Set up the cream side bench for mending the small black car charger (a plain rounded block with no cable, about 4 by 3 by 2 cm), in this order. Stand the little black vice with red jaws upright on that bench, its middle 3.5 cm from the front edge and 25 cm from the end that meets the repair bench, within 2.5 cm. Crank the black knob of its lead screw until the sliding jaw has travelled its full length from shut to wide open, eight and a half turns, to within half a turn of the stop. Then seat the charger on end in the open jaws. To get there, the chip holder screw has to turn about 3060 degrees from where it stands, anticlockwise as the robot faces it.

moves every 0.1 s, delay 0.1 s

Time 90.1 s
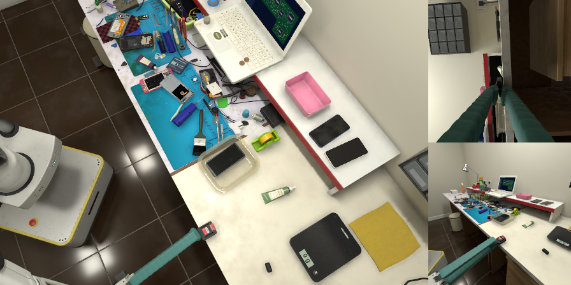C569 R490793272580499560496600508007e369676246

R500503499463500479500
R500503499464501480500
R501502498464501480500
R501501498465500480500
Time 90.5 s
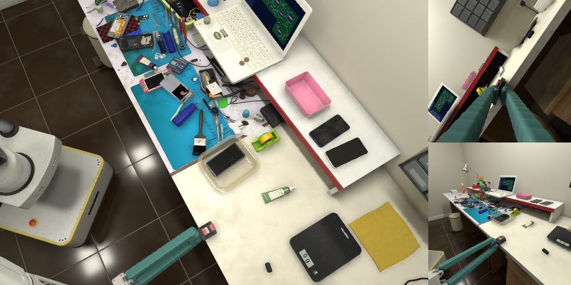C569 R490795272581506558526586455007e366672249

R501502498466500481500
R501502498467500481500
R501501498467500482500
R501501498467500482500
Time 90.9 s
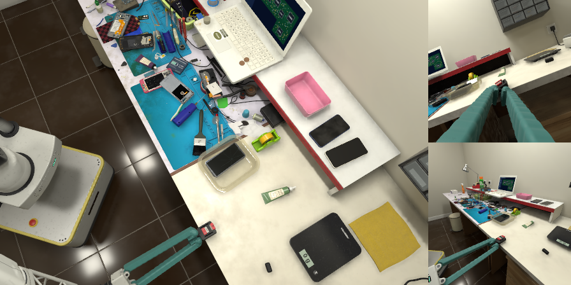C569 R490795271584510553545542421007e364667252

R502501497467500482500
R502502497467501482500
R502500498467501482500
R501498499468500482500
